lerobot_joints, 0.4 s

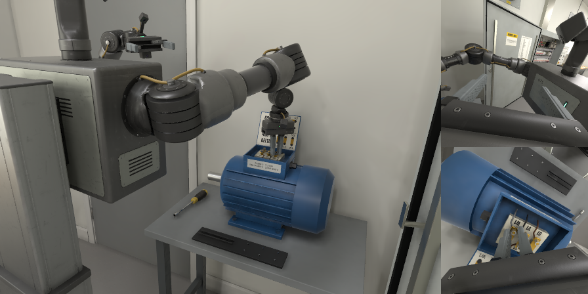R joints 103 19 -120 62 -73 23 88, 652 -267 303, 0 0 -100, -71 70 0, 15. L joints 72 29 -24 116 -58 44 -89, 370 61 673, -46 -89 -7, -88 46 -6, 110. Torso joints 780. Base. Camera -395 -632 701, 81 47 -33, 51 -86 2
{"right_j1.pos": 103.2, "right_j2.pos": 19.0, "right_j3.pos": -120.1, "right_j4.pos": 62.0, "right_j5.pos": -72.6, "right_j6.pos": 22.8, "right_j7.pos": 88.0, "right_grip.pos": 14, "left_j1.pos": 72.0, "left_j2.pos": 29.1, "left_j3.pos": -23.8, "left_j4.pos": 115.7, "left_j5.pos": -57.9, "left_j6.pos": 44.3, "left_j7.pos": -88.8, "left_grip.pos": 100, "t1.pos": 779.6, "forward.pos": 0.0, "left.pos": 0.0, "turn_left.pos": 0.0}

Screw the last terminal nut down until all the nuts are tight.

{"right_j1.pos": 103.9, "right_j2.pos": 18.9, "right_j3.pos": -120.4, "right_j4.pos": 62.1, "right_j5.pos": -72.7, "right_j6.pos": 23.4, "right_j7.pos": 86.0, "right_grip.pos": 14, "left_j1.pos": 71.9, "left_j2.pos": 29.1, "left_j3.pos": -23.8, "left_j4.pos": 115.8, "left_j5.pos": -57.9, "left_j6.pos": 44.3, "left_j7.pos": -88.8, "left_grip.pos": 100, "t1.pos": 779.7, "forward.pos": 0.0, "left.pos": 0.0, "turn_left.pos": 0.0}
